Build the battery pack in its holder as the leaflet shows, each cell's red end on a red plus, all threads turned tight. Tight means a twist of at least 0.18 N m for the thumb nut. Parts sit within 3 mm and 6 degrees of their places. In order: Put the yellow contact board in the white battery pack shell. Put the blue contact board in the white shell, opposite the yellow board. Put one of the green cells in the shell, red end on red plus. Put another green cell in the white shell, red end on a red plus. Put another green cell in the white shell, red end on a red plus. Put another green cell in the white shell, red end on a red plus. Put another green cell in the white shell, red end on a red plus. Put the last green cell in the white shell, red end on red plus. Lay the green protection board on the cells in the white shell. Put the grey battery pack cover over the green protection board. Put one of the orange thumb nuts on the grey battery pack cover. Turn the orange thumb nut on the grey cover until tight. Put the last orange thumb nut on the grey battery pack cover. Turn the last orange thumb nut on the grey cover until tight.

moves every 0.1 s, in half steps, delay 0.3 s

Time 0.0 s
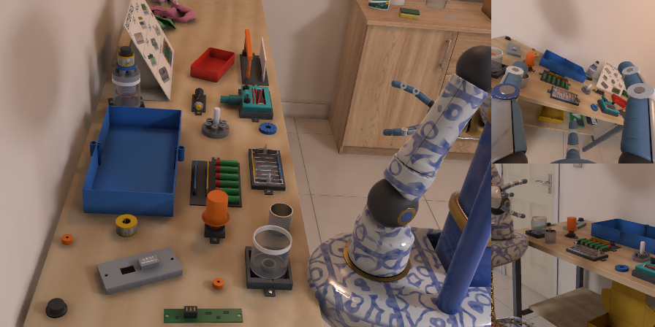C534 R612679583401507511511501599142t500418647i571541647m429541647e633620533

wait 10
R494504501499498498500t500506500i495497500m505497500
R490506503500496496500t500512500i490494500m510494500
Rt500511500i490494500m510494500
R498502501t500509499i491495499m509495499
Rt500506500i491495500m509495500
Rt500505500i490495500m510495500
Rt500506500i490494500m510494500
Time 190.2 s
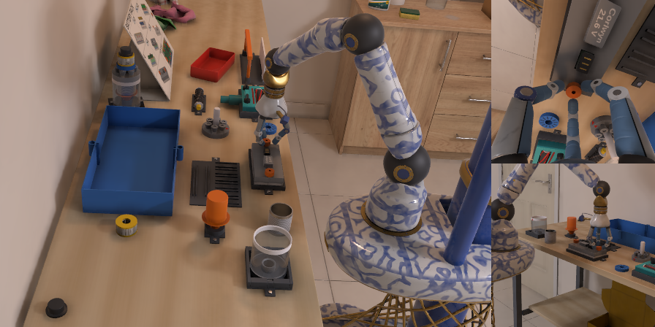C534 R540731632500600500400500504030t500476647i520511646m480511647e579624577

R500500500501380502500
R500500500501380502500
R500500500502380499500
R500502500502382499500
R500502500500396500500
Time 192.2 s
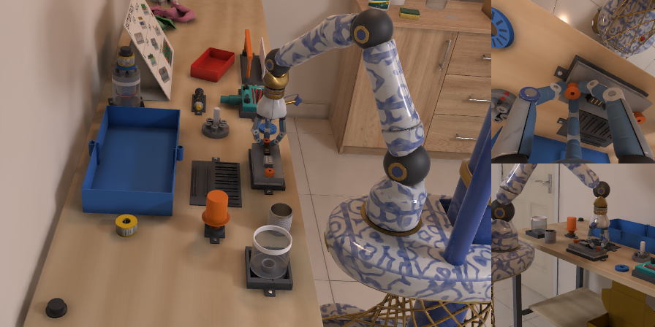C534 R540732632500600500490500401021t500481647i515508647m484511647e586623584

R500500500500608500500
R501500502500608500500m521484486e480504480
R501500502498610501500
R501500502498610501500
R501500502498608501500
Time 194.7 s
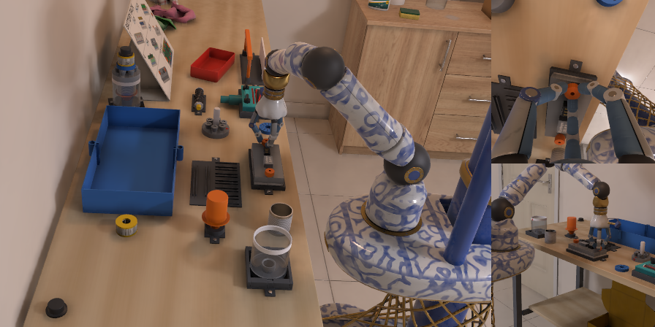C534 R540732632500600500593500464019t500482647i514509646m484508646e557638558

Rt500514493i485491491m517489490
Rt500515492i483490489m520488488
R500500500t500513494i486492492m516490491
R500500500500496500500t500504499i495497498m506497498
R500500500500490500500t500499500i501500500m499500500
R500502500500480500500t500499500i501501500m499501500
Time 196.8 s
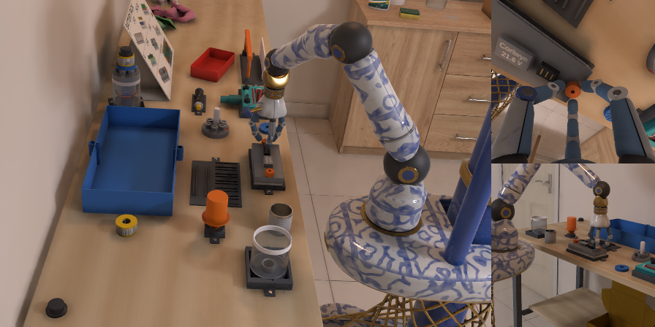C534 R540732632500600500477500597030t500477647i519512646m479511647e572627570

R500498500500380500500
R500500500500380500500
R500500500500380500500
R500500500500380500500
R500498500501378502500
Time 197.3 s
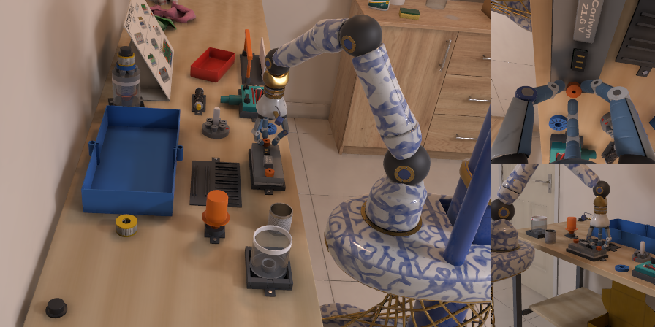C534 R540732632500600500402500522030t500477647i519512646m479511647e578624576

R500500500503380501500
R500500500502380499500
R500500500502380499500
R500500500500380500500e512500511
R502500499500382500500
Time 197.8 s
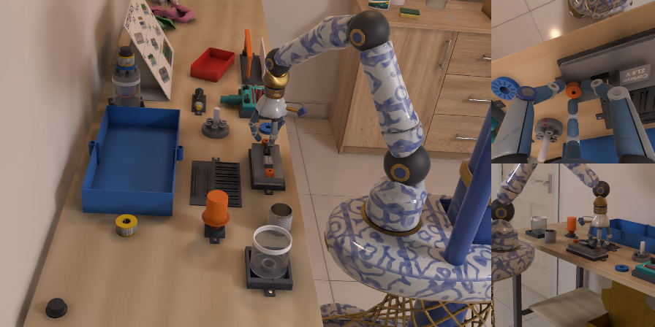C534 R540732632500600501437500422030t500477647i520512646m479511647e583623581

R500502500500400500500
R500504500501424502500
R500502500501458502500
R500500500500484500500
hold
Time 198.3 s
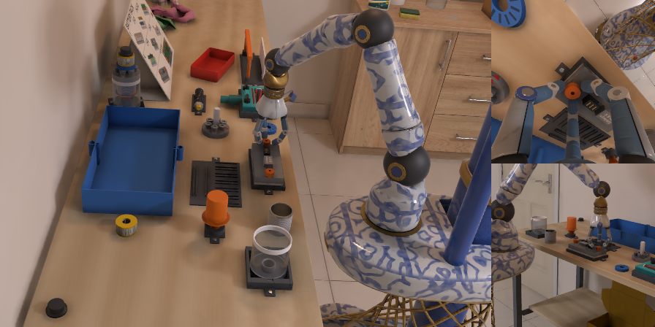C534 R540732632500600500533500405030t500477647i520511646m479511647e586623585

hold
R502500499500506500500t500504500i499499501m503499500
R500500500500510500500t500506500i497498501m505498500
R500500500500514500500t500506500i496498500m505498500
R500500500500522500500i495497500m505497500
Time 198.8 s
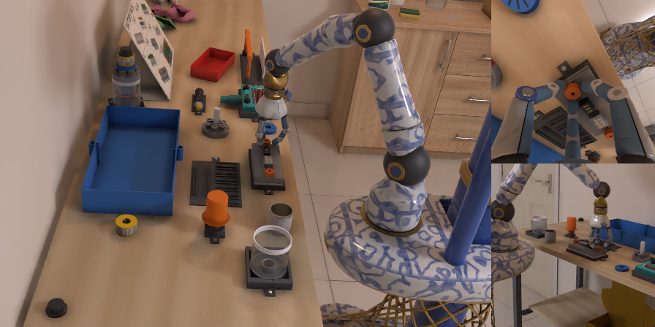C534 R540732632500600500544500410030t500477647i519511646m479511647e587623586

R502500499500538500500t500500499i495497499m500499499
R500500500500556500500t500503499i499499500m502498499
R500500500500578500500t500510496i491495495m510493495
R500500500500596500500t500517493i484492491m519488490
R500500500498606501500t500519490i478488486m523485485
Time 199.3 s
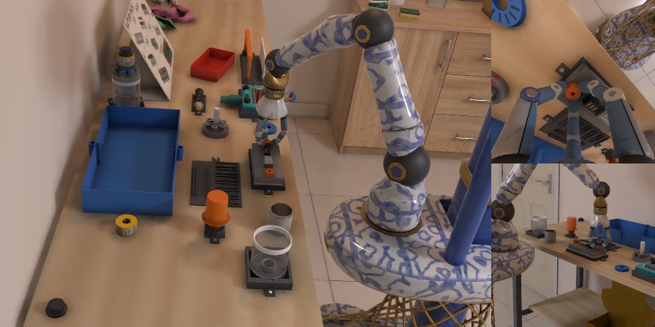C534 R540732632500600500521500402023t500480647i516509647m482511647e587623585

R500500500497608499500m522484486
R500500500497608499500i478490487
R500498500500608500500t500517491
R500498500500608500500m520483486e480504480
R500500500499608498500
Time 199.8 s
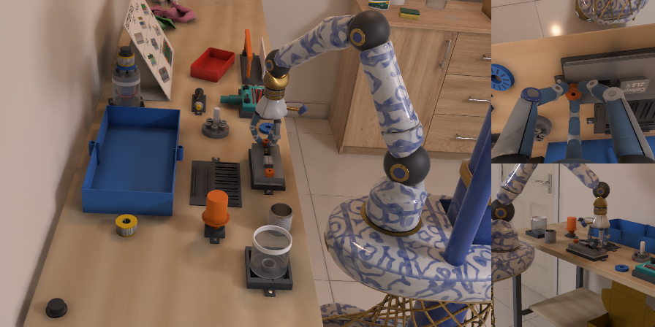C534 R540733632500600500436500423019t500484646i515507646m485512647e584623582

R498500501498608501500
R499500503498608501500
R501500502500608500500i478491487m520482487
R501500502499608498500
R501500502498608501500
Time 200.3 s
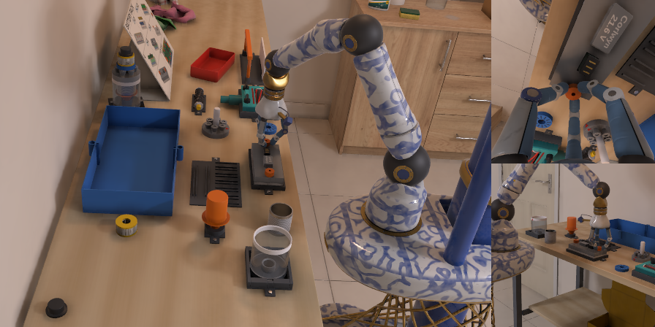C534 R540733632500600500401500512019t500484646i515508646m485512647e579624577

R501500502498608501500
R502500503500610500500i477492486m520482486e473512477
R502500503499610498500
R504500502500608500500
R504500502500608500500
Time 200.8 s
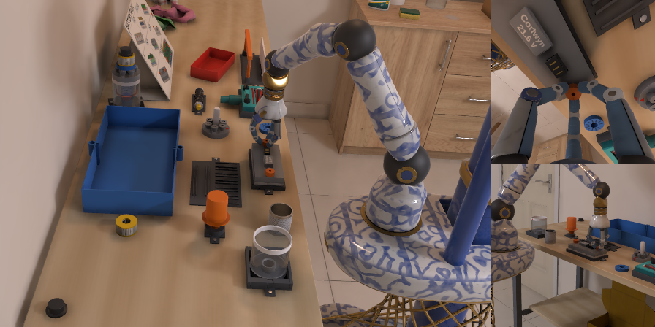C534 R540733632500600500457500590019t500483646i515508646m484511647e574626573

R503500501500608500500
R503500501498608501500
R504500500498610501500i480489487m522486486e468522475
R504502500500608500500
R503502498499608498500
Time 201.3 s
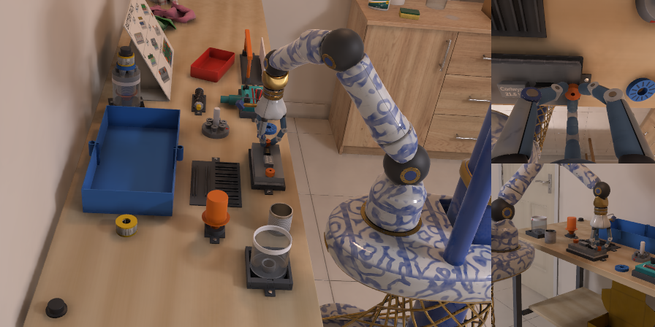C534 R540733632500600500553500585019t500483646i513510646m483508647e567630566

R504500500497608499500
R503500498498608501500i481489488m523487486
R502500499500606500500
R502500499499588498500
R502500499499566498500
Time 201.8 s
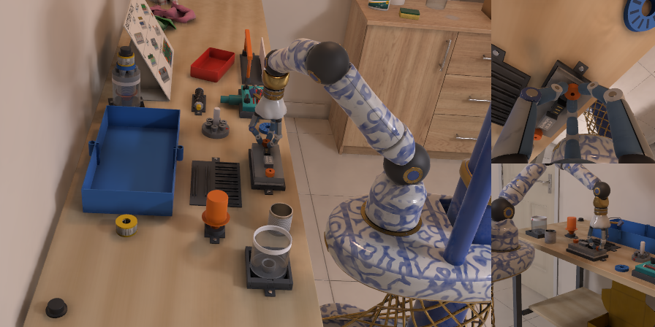C534 R540733632500600500600500501019t500483647i513510646m483508647e559636560

R502500499500536500500e486516490
R502500499500514500500i481488488m523487486
hold
hold
R500500500500494500500t500514494i485491492m518490491
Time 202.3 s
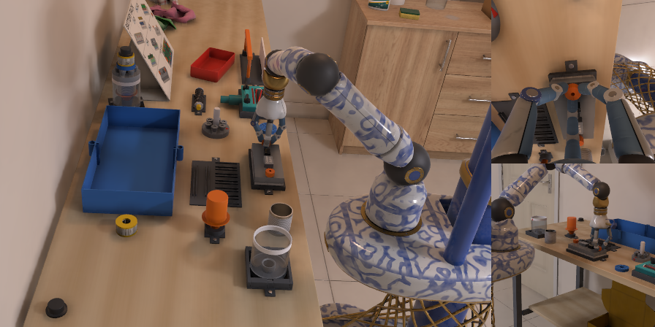C534 R540733632500600500583500444019t500483647i514509646m483509647e554641556

R500500500500490500500t500505498i495497497m506497497
R500500500500480500500t500499500i501500500m499500500
R500502500502466499500t500499500i501500500m499501500
R502500499502432499500t500498500i501500500m499501500
R502498499500398500500t500498500i502501500m499501500
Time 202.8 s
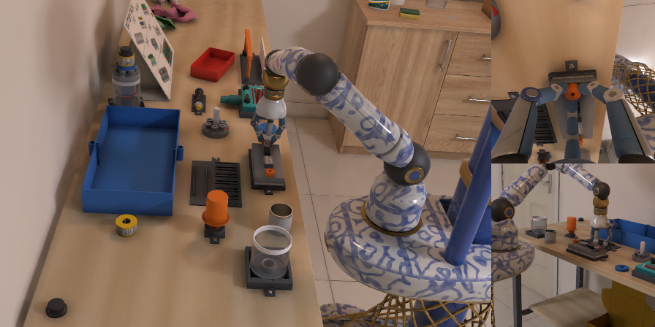C534 R540733632500600500585500448021t500482647i514510646m482509647e554641557

R500494500500384500500t500497500i503501500m498502500
R500494500502380499500t500498499
R500496500502380499500t500498499
R500498500500380500500i502500500
R500498500500380500500i502500500
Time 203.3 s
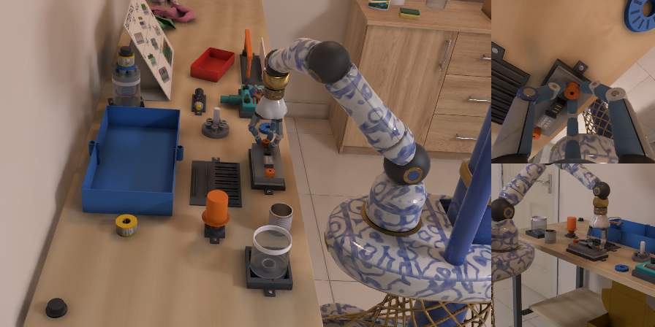C534 R540732632500600500597500525027t500478647i517511646m480510647e560635561

R500498500501380502500e528482522
R500498500500380500500
R500500500500380500500
R500500500500380500500m501500499
R500498500502380499500
